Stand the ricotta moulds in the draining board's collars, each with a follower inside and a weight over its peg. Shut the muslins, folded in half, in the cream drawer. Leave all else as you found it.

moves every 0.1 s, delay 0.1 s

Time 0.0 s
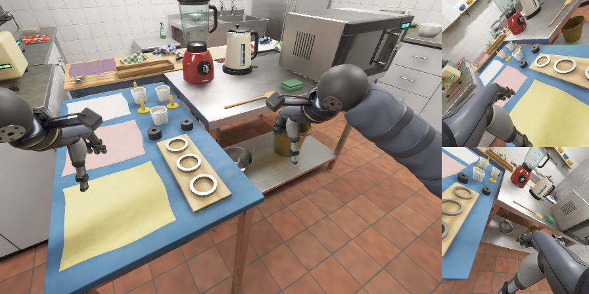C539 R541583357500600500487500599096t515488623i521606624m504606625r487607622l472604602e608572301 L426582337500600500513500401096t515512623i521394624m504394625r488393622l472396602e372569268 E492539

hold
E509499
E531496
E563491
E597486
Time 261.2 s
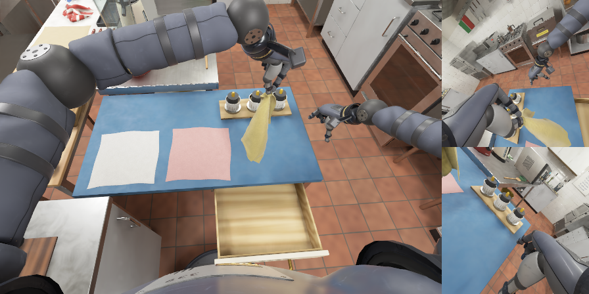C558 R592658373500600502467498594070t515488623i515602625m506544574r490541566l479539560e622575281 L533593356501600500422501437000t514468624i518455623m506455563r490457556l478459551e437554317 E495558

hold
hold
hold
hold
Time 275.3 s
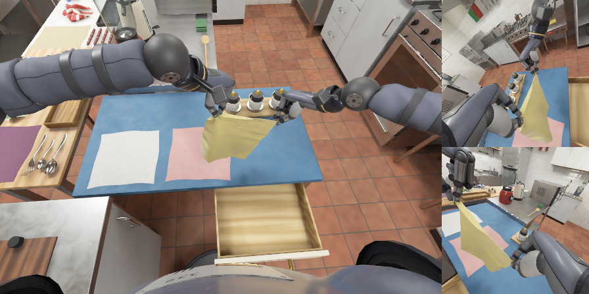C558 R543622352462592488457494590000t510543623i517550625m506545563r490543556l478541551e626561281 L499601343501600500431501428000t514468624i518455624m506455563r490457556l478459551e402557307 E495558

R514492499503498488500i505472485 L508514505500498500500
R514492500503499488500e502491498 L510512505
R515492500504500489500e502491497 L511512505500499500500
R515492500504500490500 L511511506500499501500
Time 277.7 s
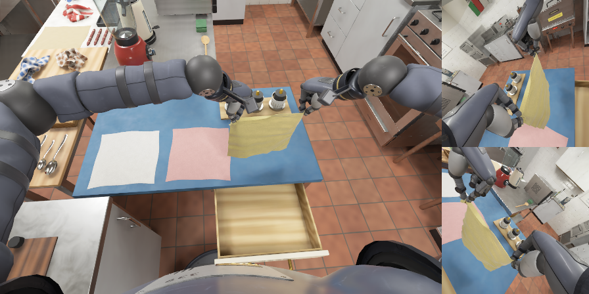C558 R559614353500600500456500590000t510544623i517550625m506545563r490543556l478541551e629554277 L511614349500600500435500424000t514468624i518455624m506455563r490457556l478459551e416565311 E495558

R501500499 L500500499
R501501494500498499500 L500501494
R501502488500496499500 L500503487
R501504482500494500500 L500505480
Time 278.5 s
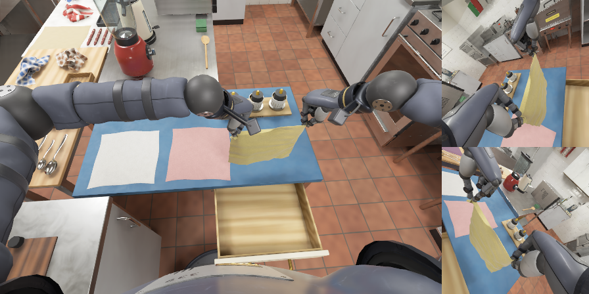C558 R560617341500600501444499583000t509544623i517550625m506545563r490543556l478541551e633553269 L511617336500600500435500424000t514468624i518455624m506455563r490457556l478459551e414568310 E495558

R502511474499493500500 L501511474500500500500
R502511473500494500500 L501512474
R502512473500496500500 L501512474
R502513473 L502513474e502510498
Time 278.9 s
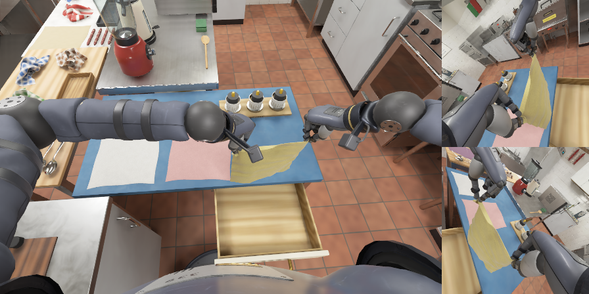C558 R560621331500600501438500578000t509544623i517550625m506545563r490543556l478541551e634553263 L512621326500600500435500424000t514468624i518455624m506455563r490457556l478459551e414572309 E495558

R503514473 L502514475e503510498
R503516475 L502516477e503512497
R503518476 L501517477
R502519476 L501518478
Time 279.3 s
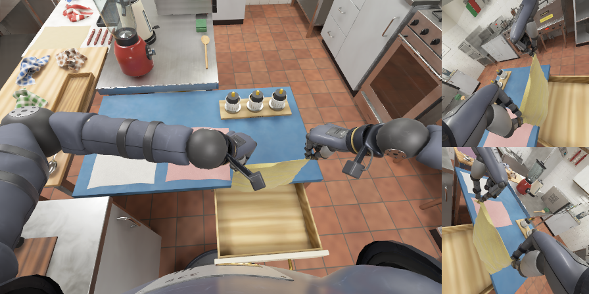C558 R561627321500600500437500578000t509544623i517550625m506545563r490543556l478541551e636551256 L513628316500600500435500424000t514468624i518455624m506455563r490457556l478459551e415576308 E495558

R502519476 L501519478
R502519477 L501519479
R503520477 L502519479
R502520477 L502519478
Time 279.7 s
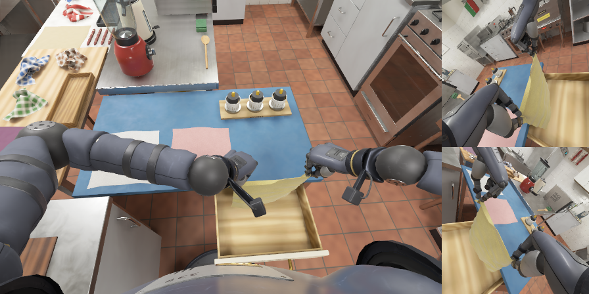C558 R562635311500600500437500578000t509544623i517550625m506545563r490543556l478541551e636551252 L513635307500600500435500424000t514468624i518455624m506455563r490457556l478459551e417584305 E495558

R502519477 L501519478e506515493
R502519476 L501519478e506514493
R503519476 L502518478e506515493
R502517477 L502516479e506516492
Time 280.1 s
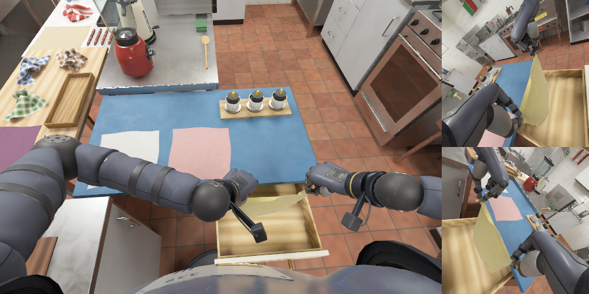C558 R562643302500600500437500578000t509544623i517550625m506545563r490543556l478541551e636550250 L514643298500600500435500424000t514468624i518455624m506455563r490457556l478459551e419590302 E495558

R502515479 L501514481e505514492
R502513481 L501513483e504512493
R502512484 L501511486e504510494
R502510488 L500509489e503508495
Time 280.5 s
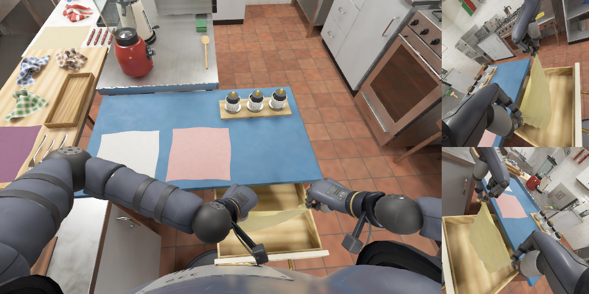C558 R563649294500600500437500578000t509544623i517550625m506545563r490543556l478541551e636551250 L515649290500600500435500424000t514468624i518455624m506455563r490457556l478459551e421596299 E495558

R501507491 L500507491e502506496
R501504494 L500504495e502503498
R500501497500499500500 Le501501500
hold
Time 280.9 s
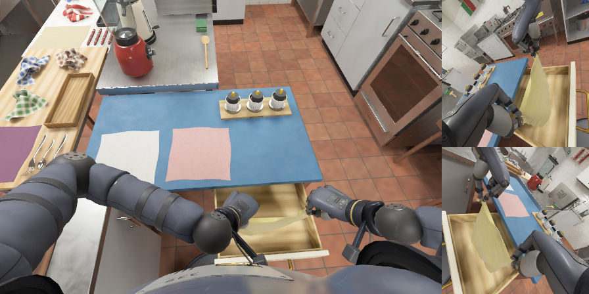C558 R563651290500600500437500578000t509544623i517550625m506545563r490543556l478541551e636551250 L515651287500600500435500424000t514468624i518455624m506455563r490457556l478459551e422599297 E495558

R500500500
hold
hold
hold
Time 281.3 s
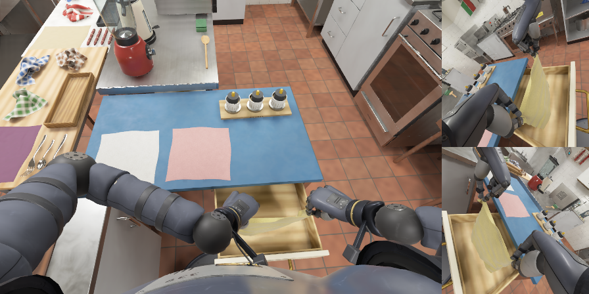C558 R563651290500600500436500577000t509544623i517550625m506545563r490543556l478541551e636551250 L515651287500600500435500424000t514468624i518455624m506455563r490457556l478459551e422599297 E495558

hold
R500505504 L499505504
R500510508 L499510508
R500513511 L498514512
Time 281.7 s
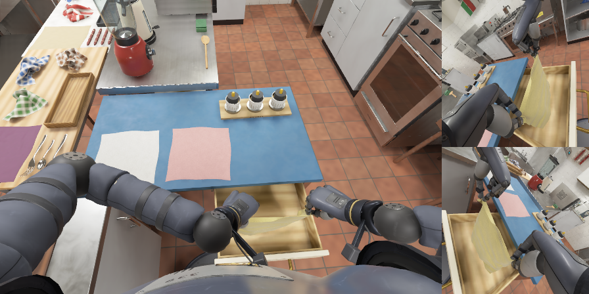C558 R563653291500600500436500577000t509544623i517550625m506545563r490543556l478541551e636552251 L515652288500600500435500424000t514468624i518455624m506455563r490457556l478459551e422599297 E495558

R500514513 L498515514
R499514514 L498515514
R499513513 L498514514e497497501
R499513513 L498514514e498497501
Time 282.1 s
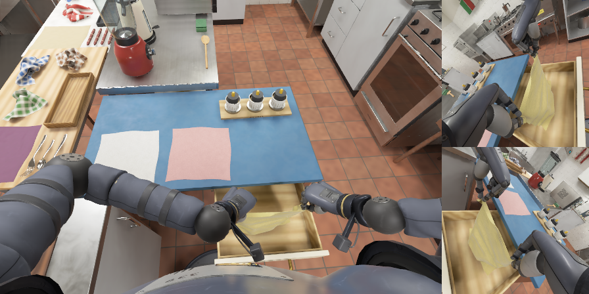C558 R563658297500600500436500577000t509544623i517550625m506545563r490543556l478541551e635556257 L514658293500600500435500424000t514468624i518455624m506455563r490457556l478459551e420599296 E495558

R500514514 L498514515e498498500
R500514514e495508518 L498514515e498499500
R499513514e495507517 L498513516
R499513515 L498513516
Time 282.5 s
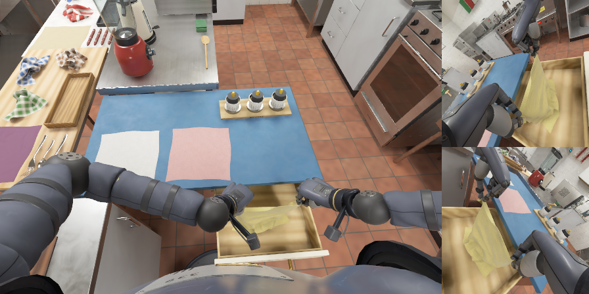C558 R562664302500600500436500577000t509544623i517550625m506545563r490543556l478541551e633561263 L514664299500600500435500424000t514468624i518455624m506455563r490457556l478459551e420598297 E495558

R499513514 L498514516
R499513514 L498514515
R499513514 L498513515
R500513514 L498513515
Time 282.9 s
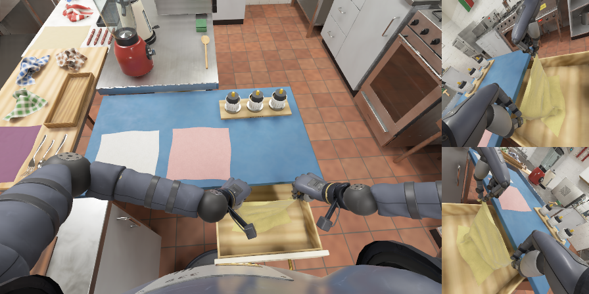C558 R562671309500600500436500577000t509544623i517550625m506545563r490543556l478541551e630565271 L513670305500600500435500424000t514468624i518455624m506455563r490457556l478459551e420599297 E495558

R500513514 L498514515
R499513514 L498514515
R499513514 L498514515e504499502
R500513514 L499513515
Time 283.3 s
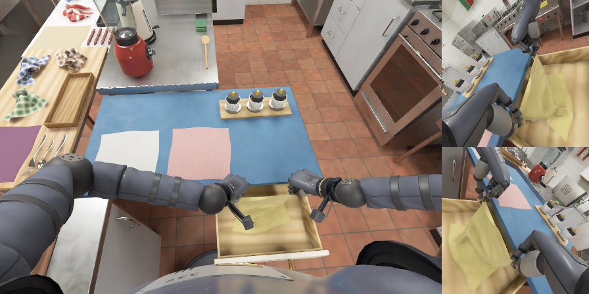C558 R561676315500600500436500577000t509544623i517550625m506545563r490543556l478541551e628569274 L513676311500600500435500424000t514468624i518455624m506455563r490457556l478459551e420599296 E495558

R500513513 L499513515
R500513512 L498512514
R499511511 L498511513
R499508510 L498509511
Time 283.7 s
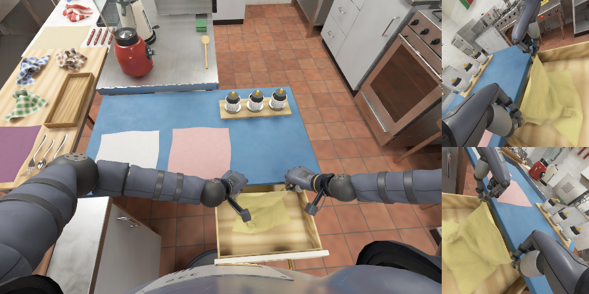C558 R561681320500600500436500577000t509544623i517550625m506545563r490543556l478541551e625573278 L513681316500600500435500424000t514468624i518455624m506455563r490457556l478459551e422599297 E495558

R500506507 L498507508
R500504504 L499504505
hold
hold
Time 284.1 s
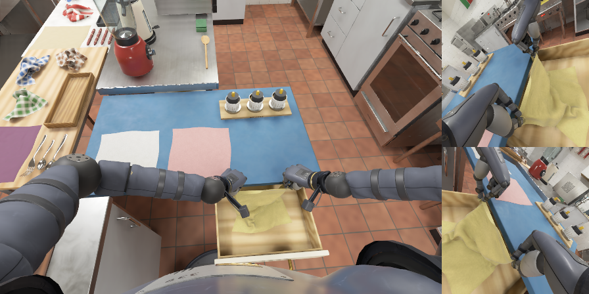C558 R561684323500600500436500577000t509544623i517550625m506545563r490543556l478541551e623575280 L513683319500600500435500424000t514468624i518455624m506455563r490457556l478459551e423600297 E495558

R501499499
L499499500
R501495497500499499500 L499496498500502500500
R501489494500497500500 L499491496500505500500
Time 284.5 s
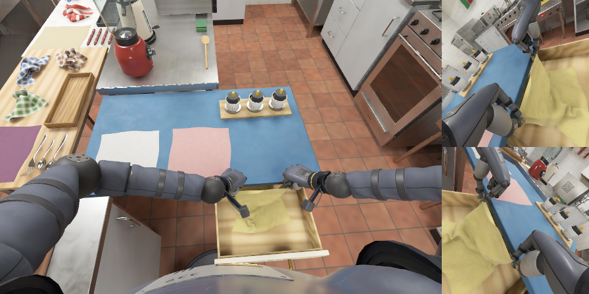C558 R561683323500600500436500577000t509544623i517550625m506545563r490543556l478541551e623575280 L513683319500600500434500425000t514468624i518455624m506455563r490457556l478459551e423600297 E495558

R502484491500496500500 L499486493500507500500
R502481489500495500500 L499483491500509500500e494484510
R503479487500494500500 L499482489500510500500
R503479485500495500500 L499481488500509500500
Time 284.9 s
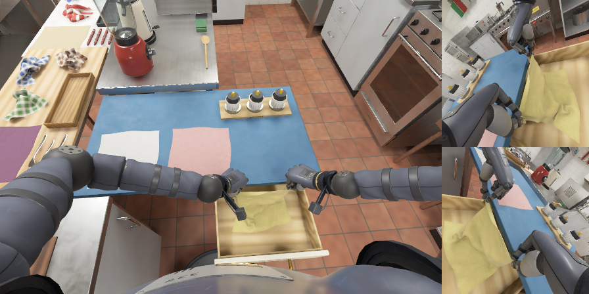C558 R561676319500600500432499573000t509544623i517550625m506545563r490543556l478541551e626570278 L513677316501600500426500432000t514468624i518455624m506455563r490457556l478459551e421596299 E495558

R502479483500496500500 L499480485500508501500
R501478482499497500500 L501479483500506500500t509482493i504516490
R501479482 L501479482500504500500t507489496i502508495
R501484485 L501483485
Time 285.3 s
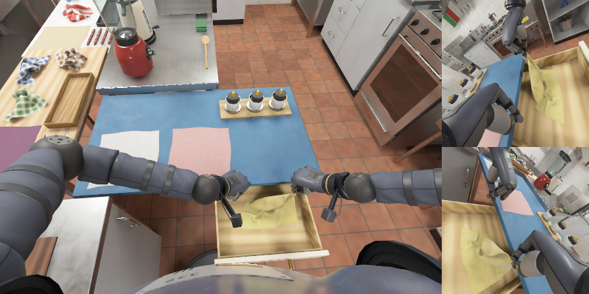C558 R562667312500600500428500569000t509544623i518549625m506545563r490543556l478541551e630562273 L512669309500600500420500440000t510453619i520469617m506455563r490457556l478459551e418591302 E495558

R500492492 L501491492t507488495i501506495
hold
L500500501
R500500501 Lt506494498i500501500m500499498r500499498l500499499
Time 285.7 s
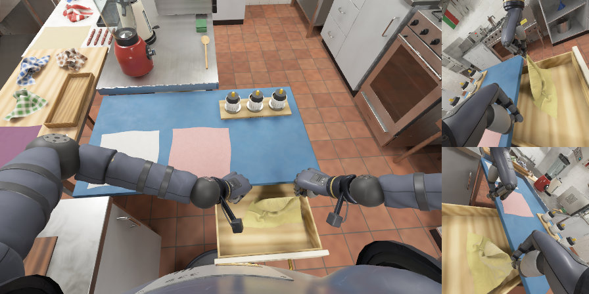C558 R562664309500600500428500569000t509544623i518549625m506545563r490543556l478541551e632559270 L513665306500600500419500441000t510452619i520468616m506455563r490457556l478459551e417589302 E495558

L500500500t505502502i500494504m500499497l500499498
Lt503507505i498483508m500502512r500503511l501503509
R500498499t509523490i505475487 L499499499500499500500t504511505i499477507m500502510r500503509l501503507
R499493500t508519492i503479490 L496496500499497499500t504518504i498471506
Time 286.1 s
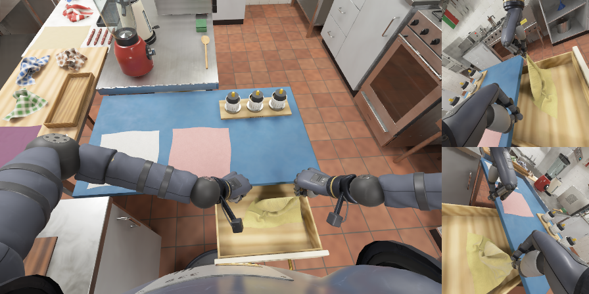C558 R562664309500600500428500569000t509544623i518549625m506545563r490543556l478541551e632559270 L513665306500600500419500441000t509454621i520461621m506457568r490459561l479461555e417589302 E495558

R498488500t508516494i503482492 L493493501497495497500t503525503i500467505m500500504r500500502l500500502
R497482500t508514495i503484493e504493490 L490491501495492496500t503519501i498478501m500500503r500500502
R497478500e505493486 L489489501495491496500l500500502
R496476500t508513496i503485494e505492486 L488488502495490495500i498497499
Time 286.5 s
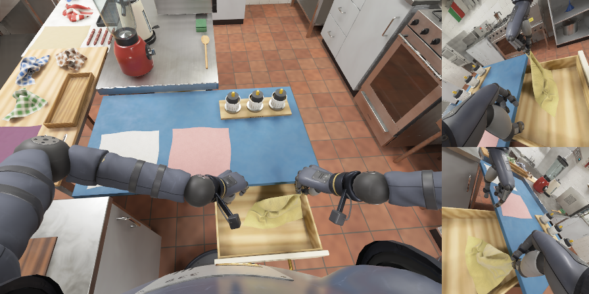C558 R562658309500600500428500569000t508544623i517549625m506545563r490543556l478541551e633557267 L510662306504600495425500434021t513478624i518428626m506457574r490459565l479461558e413589300 E495558

R496475500t508512496i503486494e504493486 L488488502494489494500t501502500r500501501
R496475501e504494485 L489489503494489494500
R495476501t508513496e503496486 L489490503494489494500i499500500
R495476501 L489490503495489493500t502500500
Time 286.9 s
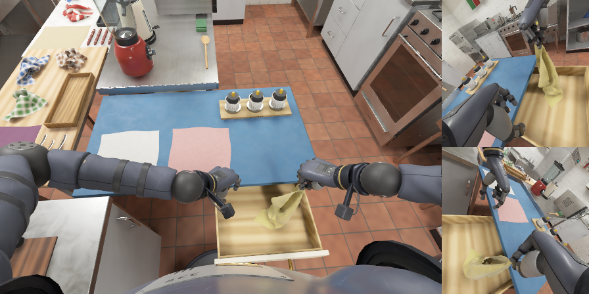C558 R560648309500600500428500569000t507542623i517546624m506545563r490543556l478541551e635554261 L505657307514598488436500423024t514481624i516426625m506457574r490460566l478461559e405589297 E495558

R495476501t509514496i502491496 L489491503495489493500t501500500
R495475502 L488492504495490493500
R495475502 L488492505495490492500
R494476503 L488492506496489491500
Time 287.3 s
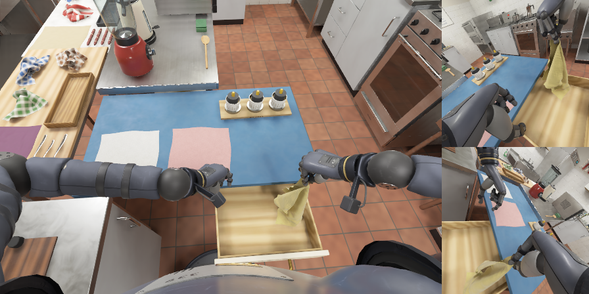C558 R558636310500600500428500569000t507544623i519540621m506545563r490543556l478541551e636552255 L500653309528595484451500413025t515481624i516426625m506457574r490460566l478461559e396589290 E495558

R493476504 L489492506496489492500
R493476505t509511497 L489493505496490492500
R493477506 L490494506497490491500
R493477507 L491494506497489491500e487503483
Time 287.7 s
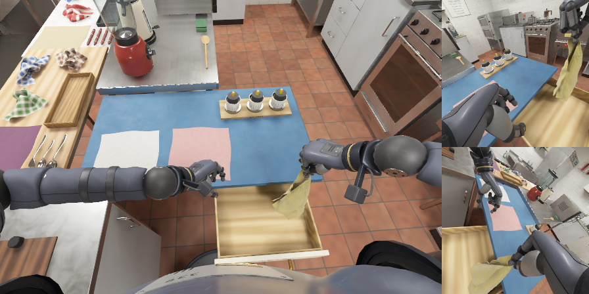C558 R555627312500600500428500569000t507545623i519539621m506545563r490543556l478541551e636551254 L497650311540590484463500407025t515481624i516426625m506457574r490460566l478461559e390590285 E495558

R492477507 L491494506497489491500e489503484
R492477508 L493495506498489490500e491506482
R492478508 L494496506498488490500
R492478508 L496497506498488490500
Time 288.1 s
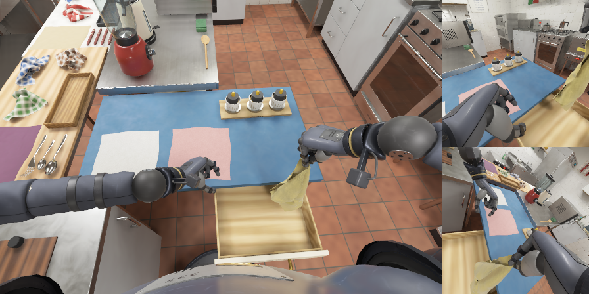C558 R552617315500600500428500569000t507545623i519539621m506545562r490543556l478541551e636550256 L494647314555583488479500402025t515481624i516426625m506457574r490460566l478461559e386592277 E495558

R491478509 L497497506499488490500
R491478509 L498498506500488490500
R492478510 L498498505500488490500
R491479510 L499498505500488490500
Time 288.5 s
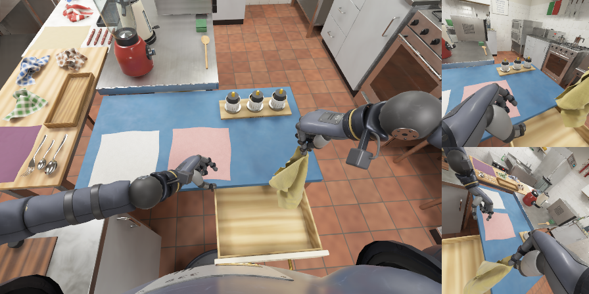C558 R548608319500600500428500569000t507545623i519539621m506545562r490543556l478541551e635549261 L493646317568573498497500400025t515481624i516426625m506457574r490460566l478461559e384597268 E495558

R491480510 L500498505500488490500
R491480511 L501499505501488490500
R491481512 L501499505502488491500e509518479
R492483511 L501500504502488491500
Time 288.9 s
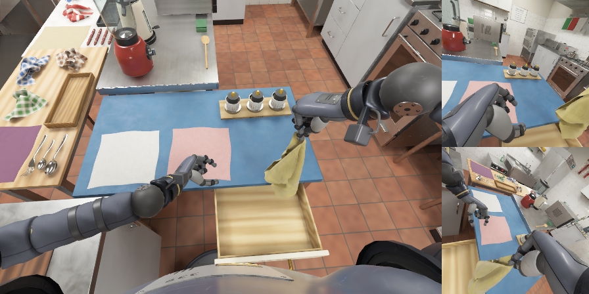C558 R544598324500600500428500569000t507545623i519539621m506545562r490543556l478541551e632546269 L494644320578561513516500401025t515481624i516426625m506457574r490460566l478461559e387607257 E495558

R492486510 L502500504502489492500
R493488509 L503500504502491493500
R494490507 L503500503502493495500
R496492506 L502500502501494496500
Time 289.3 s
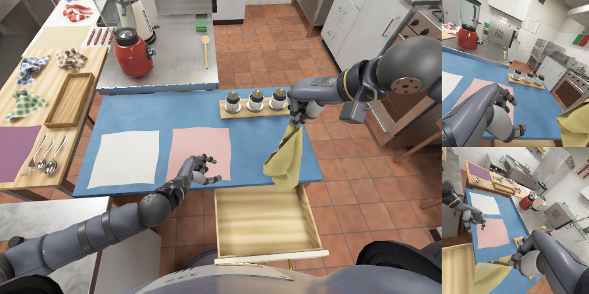C558 R541593327500600500428500569000t507545623i519539621m506545562r490543556l478541551e631544274 L495644322581553524529500404025t515481624i516426625m506457574r490460566l478461559e391612251 E495558

R497494504 L501501501501496497500
L501500501501498498500
hold
R500500500
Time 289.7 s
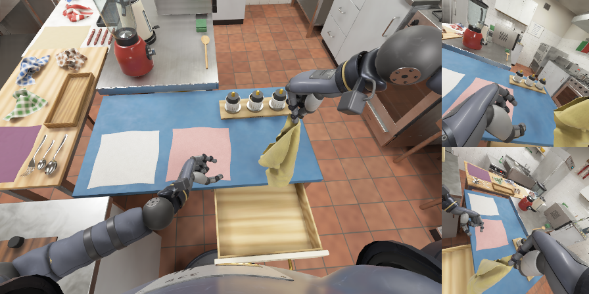C558 R540591329500600500428500569000t507545623i519539621m506545562r490543556l478541551e630543276 L495644323582550529533500406025t515481624i516426625m506457574r490460566l478461559e394615247 E495558

hold
hold
hold
hold
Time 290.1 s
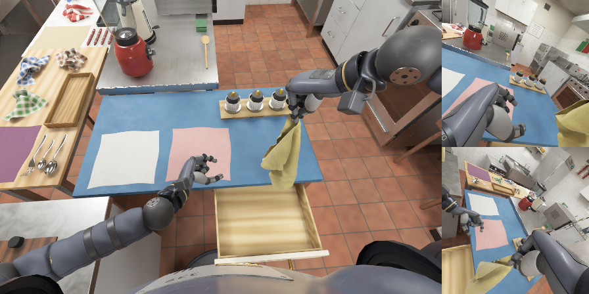C558 R540591329500600500428500569000t507545623i519539621m506545562r490543556l478541551e630543276 L495644323582550529533500406025t515481624i516426625m506457574r490460566l478461559e394615247 E495558

hold
hold
hold
hold
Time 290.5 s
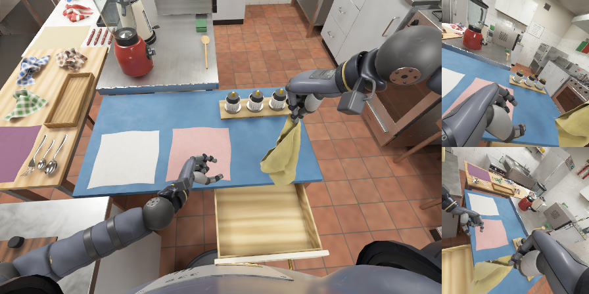C558 R540591329500600500428500569000t507545623i519539621m506545562r490543556l478541551e630543276 L495644323582550529533500406025t515481624i516426625m506457574r490460566l478461559e394615247 E495558

hold
R500499500
hold
hold
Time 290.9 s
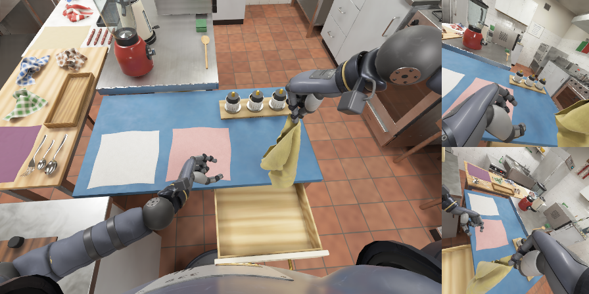C558 R540591329500600500428500569000t507545623i519539621m506545562r490543556l478541551e630543276 L495644323582550529533500406025t515481624i516426625m506457574r490460566l478461559e394615247 E495558

R500500500
hold
hold
hold
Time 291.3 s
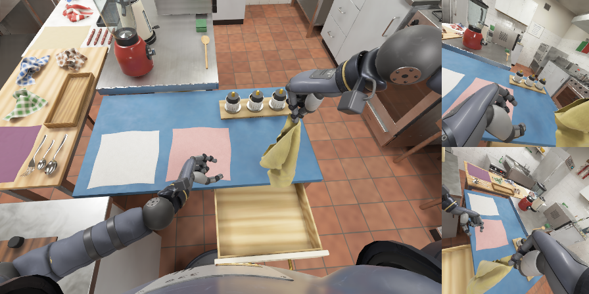C558 R540591329500600500428500569000t507545623i519539621m506545562r490543556l478541551e630543276 L495644323582550529533500406025t515481624i516426625m506457574r490460566l478461559e394615247 E495558

hold
hold
hold
hold
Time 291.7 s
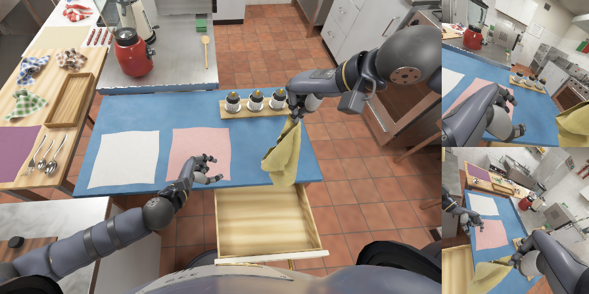C558 R540591329500600500428500569000t507545623i519539621m506545562r490543556l478541551e630543276 L495644323582550529533500406025t515481624i516426625m506457574r490460566l478461559e394615247 E495558

hold
hold
hold
hold
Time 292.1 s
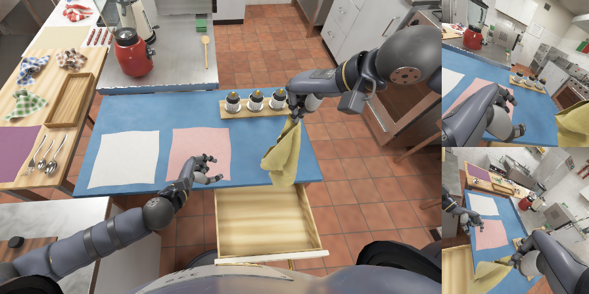C558 R540591329500600500428500569000t507545623i519539621m506545562r490543556l478541551e630543276 L495644323582550529533500406025t515481624i516426625m506457574r490460566l478461559e394615247 E495558

hold
hold
hold
hold
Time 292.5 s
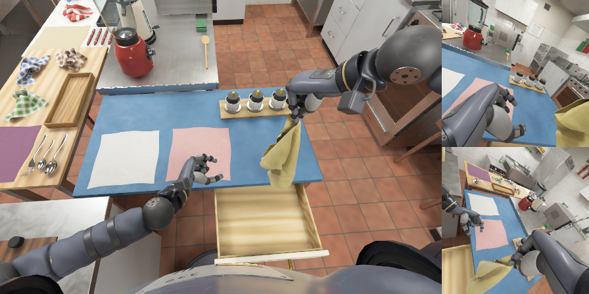C558 R540591329500600500428500569000t507545623i519539621m506545562r490543556l478541551e630543276 L495644323582550529533500406025t515481624i516426625m506457574r490460566l478461559e394615247 E495558

hold
hold
hold
hold
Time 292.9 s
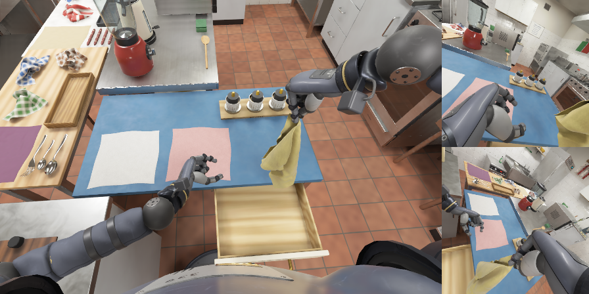C558 R540591329500600500428500569000t507545623i519539621m506545562r490543556l478541551e630543276 L495644323582550529533500406025t515481624i516426625m506457574r490460566l478461559e394615247 E495558

hold
hold
L504503500500501499500
L508507501500503498500
L513510501499504496500
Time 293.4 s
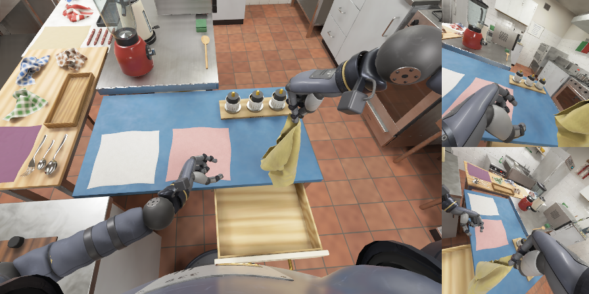C558 R540591329500600500428500569000t507545623i519539621m506545562r490543556l478541551e630543276 L496645323582550528533500405025t515481624i516426625m506457574r490460566l478461559e395615247 E495558

L516512501499505495500
L519513501499506495500e511506507
L520514501499507495500e511505509
L520514501499508495500
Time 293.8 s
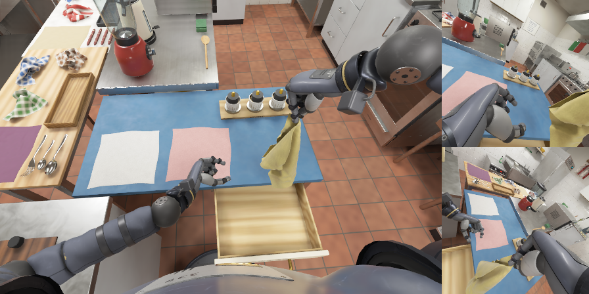C558 R540591329500600500428500569000t507545623i519539621m506545562r490543556l478541551e630543276 L504650323588544520524496403025t515481624i516426625m506457574r490460566l478461559e400619249 E495558

L521514501499508495500
L521513501498508495500
L521512501498508495500
L519511502497509496500
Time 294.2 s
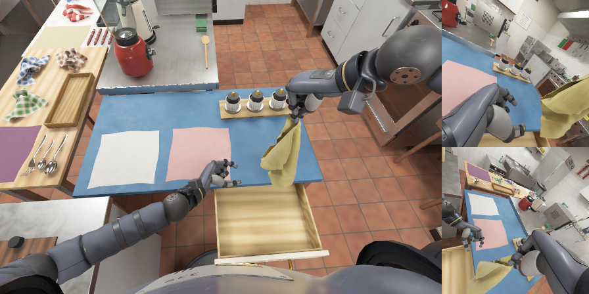C558 R540591329500600500428500569000t507545623i519539621m506545562r490543556l478541551e630543276 L512655323592538510514493401025t515481624i516426625m506457574r490460566l478461559e405621252 E495558

L518511502497509496500
L517510502497510496500
L518510501496510496500
L518509501496510497500
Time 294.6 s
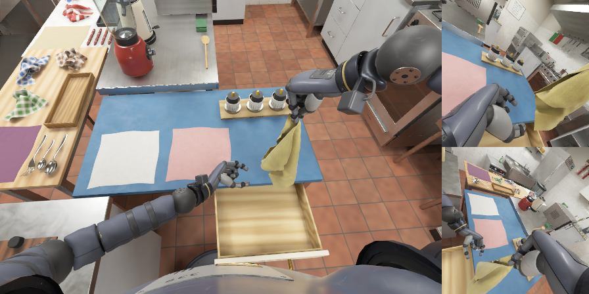C558 R540591329500600500428500569000t507545623i519539621m506545562r490543556l478541551e630543276 L520659323595532496499489401025t515481624i516426625m506457574r490460566l478461559e410621259 E495558

L520509500496510497500
L522510500497508498500
L524510499498506498500
L525509498498504499500
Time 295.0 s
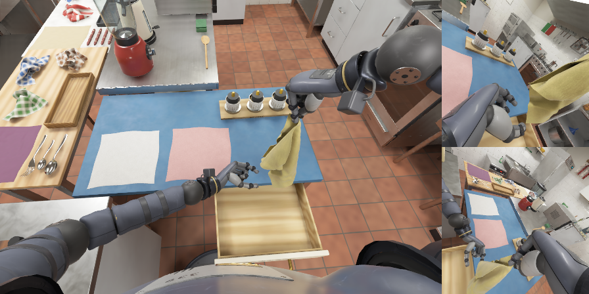C558 R540591329500600500428500569000t507545623i519539621m506545562r490543556l478541551e630543276 L529663323595527481485484402025t515481624i516426625m506457574r490460566l478461559e417620268 E495558

L524508497
L522506496
L519505495
L515503496
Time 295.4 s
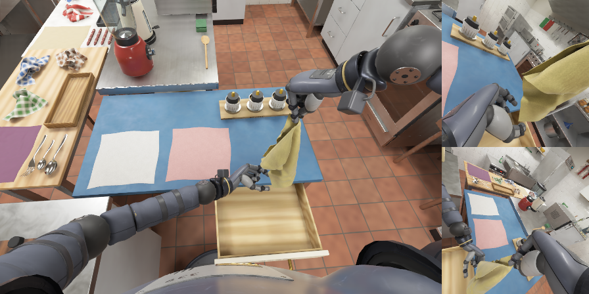C558 R540591329500600500428500569000t507545623i519539621m506545562r490543556l478541551e630543276 L539667321594525477481482403025t515481624i516426625m506457574r490460566l478461559e426622270 E495558

L513503496
L510503497
L507502498
L503501499
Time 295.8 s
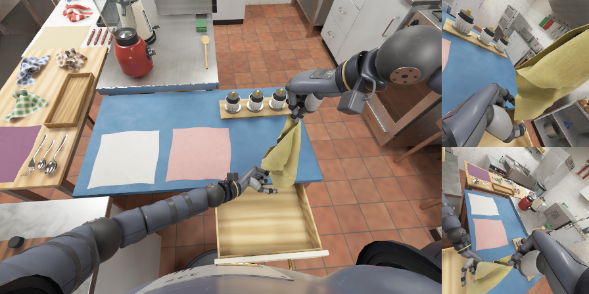C558 R540591329500600500428500569000t507545623i519539621m506545562r490543556l478541551e630543276 L545668320594525477482482403025t515481624i516426625m506457574r490460566l478461559e432623269 E495558

hold
L500500500
hold
Lt500496500i499503500
Li499504500
